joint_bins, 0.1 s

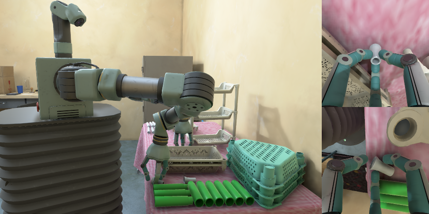R joints 91 43 -126 129 -124 73 -66, 314 -204 21, -16 2 -99, 66 -74 -12, 33, tips 0 -25 147, 21 12 146, -22 12 146. L joints 76 6 -90 66 -133 97 97, 568 -9 42, 4 -1 -100, 42 91 0, 15, tips 0 16 146, 13 -7 146, -14 -8 146. Torso joints 313. Base. Camera -30 -961 459, 43 88 -17, 90 -44 1

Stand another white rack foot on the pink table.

127 128 128 127 127 128 128 20 128 130 128 126 127 128 130 127 128 128 128 128 128 128 128 128 0 128 128 128 128 128 128 128 128 128 128 128 128 128
